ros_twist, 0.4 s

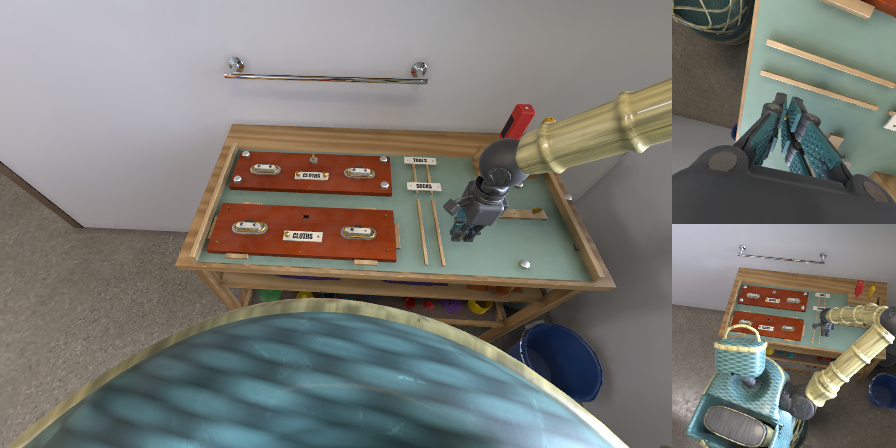R 570 -200 95, -1 -2 -100, 99 17 -1, 6. Base. Camera 120 15 700, 55 13 -82, 22 -97 0

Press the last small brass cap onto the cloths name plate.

twist: {linear: {x: -0.040, y: 0.266, z: 0.001}, angular: {x: 0.00, y: 0.00, z: 0.00}}
gripper: {position: 0.000}
cmd_vel: {linear: {x: 0.000, y: 0.000}, angular: {z: 0.000}}
